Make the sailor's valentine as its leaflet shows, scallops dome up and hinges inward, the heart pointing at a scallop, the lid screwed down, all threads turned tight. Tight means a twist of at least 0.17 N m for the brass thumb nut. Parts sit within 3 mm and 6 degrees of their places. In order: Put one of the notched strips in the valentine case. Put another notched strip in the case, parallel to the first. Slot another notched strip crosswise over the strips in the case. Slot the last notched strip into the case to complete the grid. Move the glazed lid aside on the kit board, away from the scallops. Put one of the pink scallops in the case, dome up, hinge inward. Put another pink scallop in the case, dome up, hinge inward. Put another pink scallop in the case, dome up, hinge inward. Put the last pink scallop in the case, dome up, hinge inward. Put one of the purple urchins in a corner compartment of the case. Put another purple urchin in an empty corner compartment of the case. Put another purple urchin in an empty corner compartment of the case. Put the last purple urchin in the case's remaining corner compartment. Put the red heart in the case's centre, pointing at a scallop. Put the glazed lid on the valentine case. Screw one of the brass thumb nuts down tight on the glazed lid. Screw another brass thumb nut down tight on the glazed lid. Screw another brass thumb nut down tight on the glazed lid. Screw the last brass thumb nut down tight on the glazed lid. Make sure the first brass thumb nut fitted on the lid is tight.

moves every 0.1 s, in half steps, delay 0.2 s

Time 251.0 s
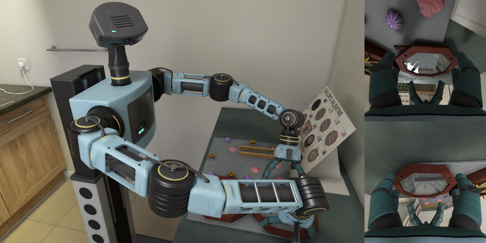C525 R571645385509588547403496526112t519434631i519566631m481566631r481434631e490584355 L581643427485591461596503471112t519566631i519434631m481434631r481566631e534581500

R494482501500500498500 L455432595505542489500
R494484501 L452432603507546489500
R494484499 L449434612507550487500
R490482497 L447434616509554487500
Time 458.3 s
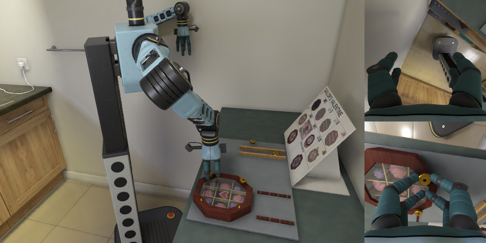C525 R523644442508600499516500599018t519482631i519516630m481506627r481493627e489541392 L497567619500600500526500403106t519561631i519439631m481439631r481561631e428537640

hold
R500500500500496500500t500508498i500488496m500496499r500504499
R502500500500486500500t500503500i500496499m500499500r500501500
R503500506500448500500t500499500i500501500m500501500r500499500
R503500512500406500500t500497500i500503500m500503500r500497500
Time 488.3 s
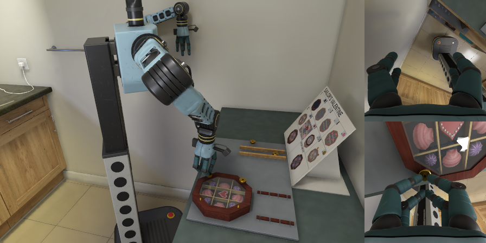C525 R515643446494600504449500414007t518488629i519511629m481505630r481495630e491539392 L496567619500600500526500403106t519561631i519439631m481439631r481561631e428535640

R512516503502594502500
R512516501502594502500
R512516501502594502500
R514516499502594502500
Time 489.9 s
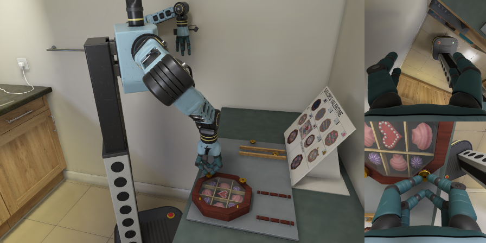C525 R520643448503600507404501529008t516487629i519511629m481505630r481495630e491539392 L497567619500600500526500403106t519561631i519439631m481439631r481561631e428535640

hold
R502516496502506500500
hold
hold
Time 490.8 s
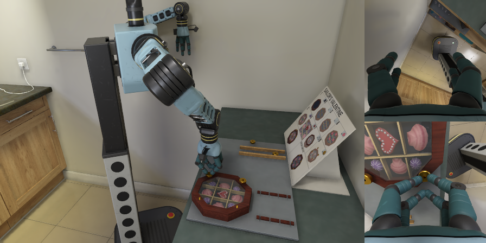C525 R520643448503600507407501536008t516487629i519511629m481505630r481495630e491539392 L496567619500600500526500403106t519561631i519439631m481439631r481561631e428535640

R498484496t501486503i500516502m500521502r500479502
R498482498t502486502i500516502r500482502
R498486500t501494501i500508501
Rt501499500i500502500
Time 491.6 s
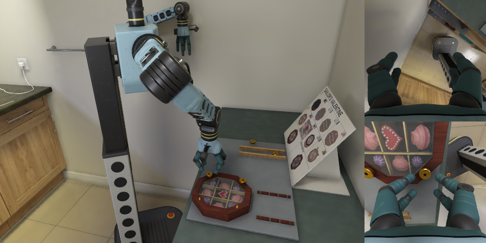C525 R520640448503600508405500531036t519474631i519526631m481526631r481474631e489537392 L497567619499600500526500403106t519561631i519439631m481439631r481561631e428535640

R526488538502478500500
R547486566500460500500
R563488586500450500500
R574492601500442500500e595572543
R579494607500438500500
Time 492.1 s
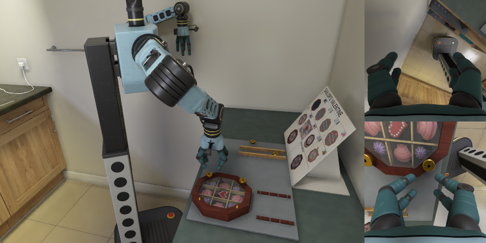C525 R524639453502600509402500520036t519474631i519526631m481526631r481474631e493541393 L497567619500600500526500403106t519561631i519439631m481439631r481561631e428535640

R581496607500436498500
R581498607500434498500
R581500607502434498500
R581502607502434498500
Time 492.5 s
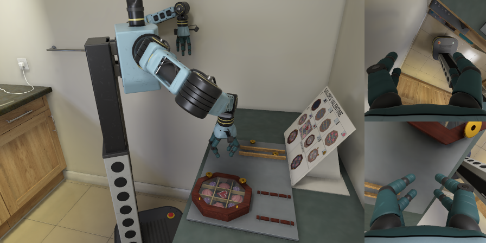C525 R535638469498600508401499489036t519474631i519526631m481526631r481474631e510553402 L497567619500600500526500403106t519561631i519439631m481439631r481561631e428535640

R581504605502436498500
R583508604502436498500
R585512602500436498500
R584516600502436498500e559514627
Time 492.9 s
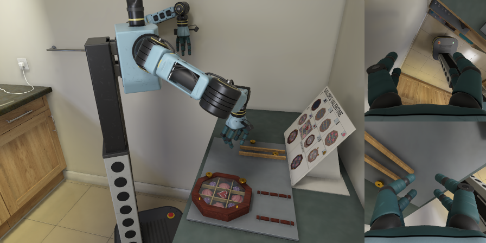C525 R551638490495600507415499447036t519474631i519526631m481526631r481474631e525561419 L497567619500600500526500403106t519561631i519439631m481439631r481561631e427535640

R578522593502440498500
R568530582502446496500
R552536561502460496500
R534538539502474496500
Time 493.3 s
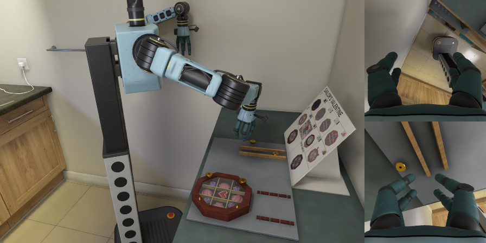C525 R565641508491600505441499419036t519474631i519526631m481526631r481474631e535564440 L497567619500600500526500403106t519561631i519439631m481439631r481561631e427535640

R518528516
R506516501
hold
hold
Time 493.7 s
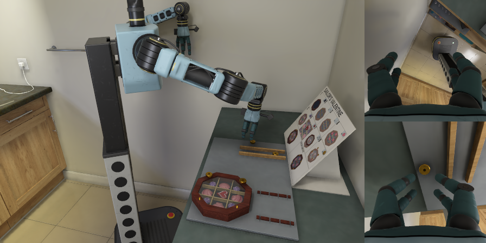C525 R572647517491600503458499409036t519474631i519526631m481526631r481474631e537567455 L497567619500600500526500403106t519561631i519439631m481439631r481561631e427535640

hold
hold
hold
hold
R500500496
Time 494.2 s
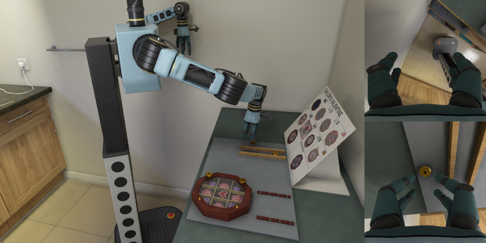C525 R573648517492600504458500409036t519474631i519526631m481526631r481474631e536567455 L497567619500600500526500403106t519561631i519439631m481439631r481561631e427535640

hold
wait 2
R498514498
R500526498
R500532496
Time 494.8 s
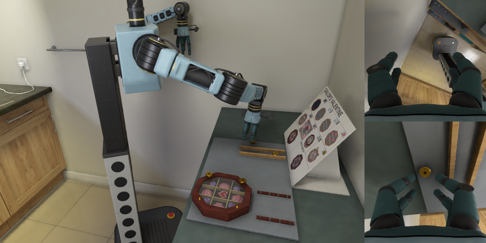C525 R573648517492600504458500409036t519474631i519526631m481526631r481474631e536567455 L497567619500600500526500403106t519561631i519439631m481439631r481561631e427535640

R500526496
R498518498
R498512498
hold
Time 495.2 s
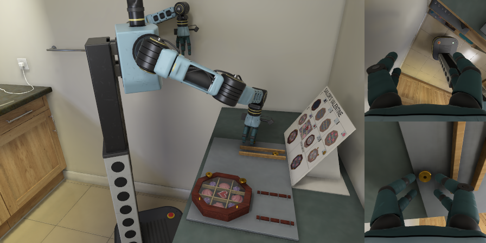C525 R573652517492600504458500409036t519474631i519526631m481526631r481474631e536569457 L497567619500600500526500403106t519561631i519439631m481439631r481561631e427535640

hold
hold
Rt500506500i500495500m500494500r500506500
Rt500502500i500498500m500498500r500502500
Rt500505499i500493499m500492498r500508498
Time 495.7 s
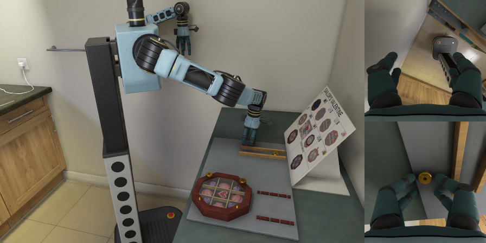C525 R573654517492600504458500409036t519474631i519526631m481526631r481474631e535570457 L497567619500600500526500403106t519561631i519439631m481439631r481561631e427535640

Rt500508498i500488497m500487497r500513497
Rt500509497i500487496m500486496r500513496
Rt500499501i500502501m500499501r500501501
Rt500499501i500500501
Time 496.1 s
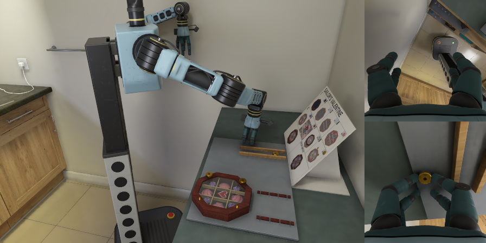C525 R573654517492600504458500409021t519481630i519518630m481515629r481484629e535570457 L497567619500600500526500403106t519561631i519439631m481439631r481561631e427535640

Rt500503499i500495499m500499500r500501500
Rt500508498i500488497m500491497r500509497
Rt500508497i500488496m500490496r500510496
Rt500508498i500488496
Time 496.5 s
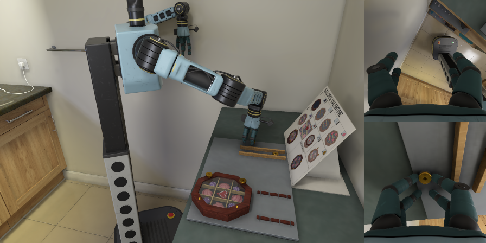C525 R573654517492600504458500409021t519481630i519518630m481514630r481486630e535570457 L497567619500600500526500403106t519561631i519439631m481439631r481561631e427535640

Rt500508498i500488496m500496499r500504499
hold
hold
hold
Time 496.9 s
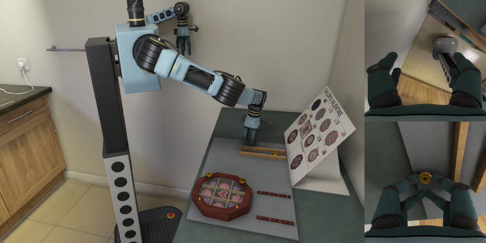C525 R573654517492600504458500409019t519482630i519518630m481507627r481493627e535570457 L497567619500600500526500403106t519561631i519439631m481439631r481561631e427535640

R498492496
R497482494500498500500
R492466483500494500500
R486454465500486500500
R475450434500472500500
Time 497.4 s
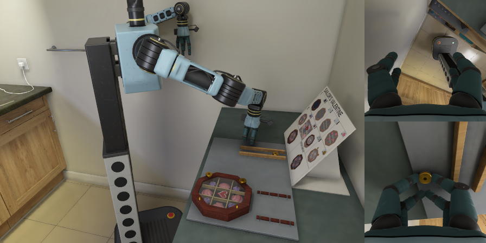C525 R573653517492600504458500409019t519482630i519518630m481507628r481493628e535569457 L497567619500600500526500403106t519561631i519439631m481439631r481561631e427535640

R464452405500460500500
R456462382500450502500
R453470372500444502500
R453478368500442502500
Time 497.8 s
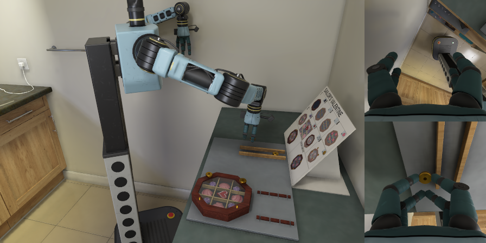C525 R570645508493600502471500404019t519482630i519518630m481507628r481493628e536565444 L497567619499600500526500403106t519561631i519439631m481439631r481561631e427535640

R453484366498442502500
R453488366498442502500
R453490366498442502500
R454492366500442502500
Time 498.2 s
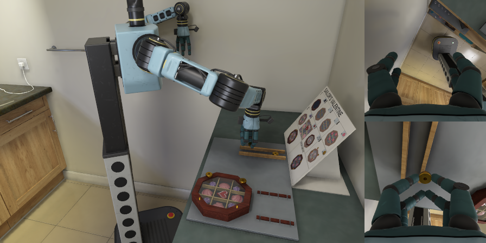C525 R563641485493600500504500400019t519482630i519518630m481507628r481493628e529559424 L497567619500600500526500403106t519561631i519439631m481439631r481561631e427535640

R454494364500442502500
R454494364498440502500
R454496366498440502500
R456496366498442502500
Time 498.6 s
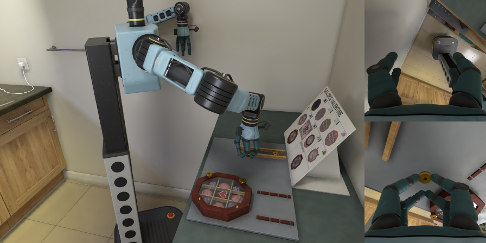C525 R556639462493600497538500407019t519482630i519518630m481507628r481493628e517553408 L497567619499600500526500403106t519561631i519439631m481439631r481561631e427535640

R458498365500442502500
R458500365500442502500
R456500366498440500500
R457502368498440500500
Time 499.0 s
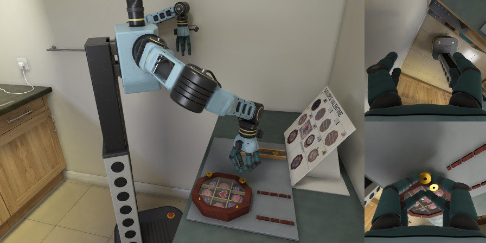C525 R549639439494600495568500426019t519482630i519518630m481507628r481493628e503546397 L497567619499600500526500403106t519561631i519439631m481439631r481561631e427535640

R459502367498440500500
R461504375500442500500
R464506383500446500500e449478491
R471510406500456500500
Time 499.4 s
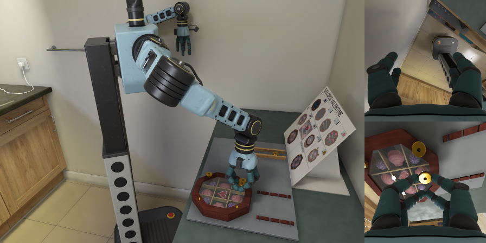C525 R542639416496600493589500455019t519482630i519518630m481507628r481493628e490539392 L497567619499600500526500403106t519561631i519439631m481439631r481561631e428535640

R479510430498468500500
R486508459498480500500
hold
hold
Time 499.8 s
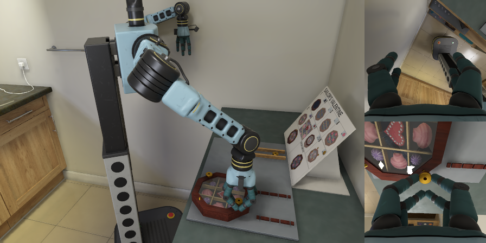C525 R538641398498600492598500481019t519482630i519518630m481507628r481493628e482535391 L497567619499600500526500403106t519561631i519439631m481439631r481561631e428535640

hold
hold
hold
hold
R498498504
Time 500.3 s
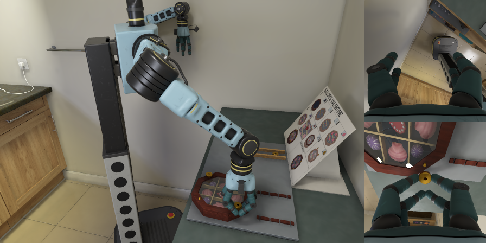C525 R537641395498600491599500485019t519482630i519518630m481507628r481493628e482535391 L497567619499600500526500403106t519561631i519439631m481439631r481561631e428535640

hold
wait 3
R499502508
R500502516
R500504522
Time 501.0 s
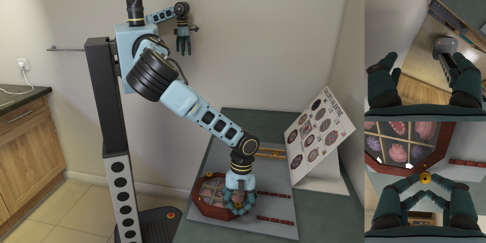C525 R537641396498600491599500485019t519482630i519518630m481507628r481493628e482535391 L497567619499600500526500403106t519561631i519439631m481439631r481561631e428535640

R502502522
R502504516
R499504508
R498506504
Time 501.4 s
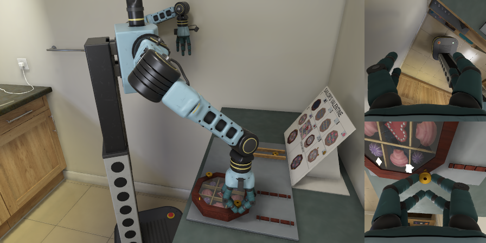C525 R537642399498600491599500485019t519482630i519518630m481507628r481493628e483536391 L497567619499600500526500403106t519561631i519439631m481439631r481561631e428535640

R498506500
R498506500
R498506500
R496506500
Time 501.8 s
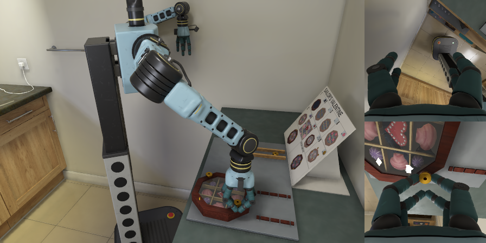C525 R538643400498600491599500485019t519482630i519518630m481507628r481493628e484536391 L497567619499600500526500403106t519561631i519439631m481439631r481561631e428535640

R498506500
R498504500
hold
hold
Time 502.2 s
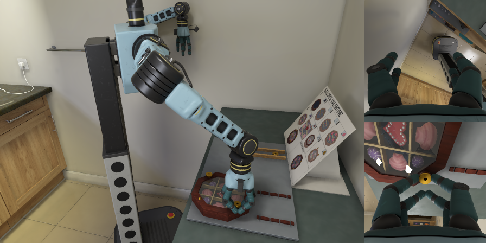C525 R538644400498600491599500485019t519482630i519518630m481507628r481493628e485537391 L497567619499600500526500403106t519561631i519439631m481439631r481561631e428535640

hold
hold
R496500502500516500500t500508497i500485495m500496498r500504498
R494500503500536500500t500509497i500484494m500495498r500505498
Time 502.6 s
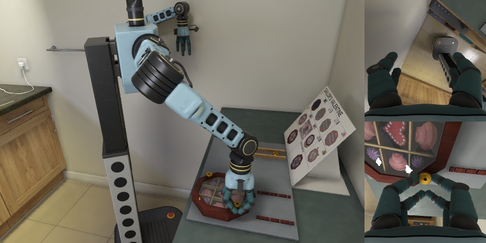C525 R538644400498600491599500485019t519482630i519518630m481507628r481493628e485537391 L497567619500600500526500403106t519561631i519439631m481439631r481561631e428535640

R488500505500572500500
R485500508500604500500
R485500512500628500500
R485500514500636500500m500495497
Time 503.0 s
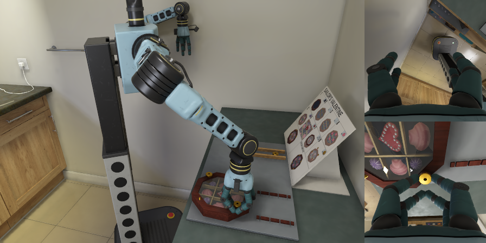C525 R537644400496600492592500460019t518483630i519518630m481506628r481493627e485537391 L497567619500600500526500403106t519561631i519439631m481439631r481561631e428535640

R490500517500638500500e500506498
R492500517500636500500e496506498
R496500519500636500500e494506499
R498500518500636500500
